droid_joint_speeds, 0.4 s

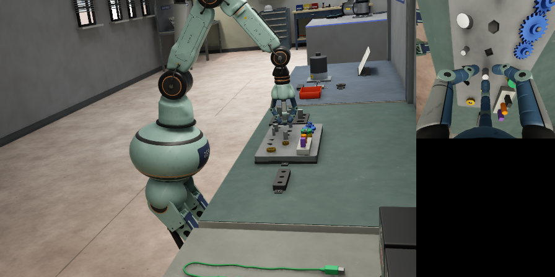R joints -3 17 119 -1 37 25, 400 18 77, 0 0 -100, 93 -37 0, 28, tips 0 -22 147, 19 11 146, -19 11 146. Torso joints 282. Base. Camera 627 -1763 572, -28 92 -29, 96 26 -11

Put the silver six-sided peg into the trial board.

[-0.37, 0.03, -0.04, -0.07, 0.03, 1.13, 0.80, 0.000, 0.000, 0.000, 0.000, 0.000, 0.000, 0.000, 0.000, 0.000, 0.000, 0.000, 0.000, 0.000]
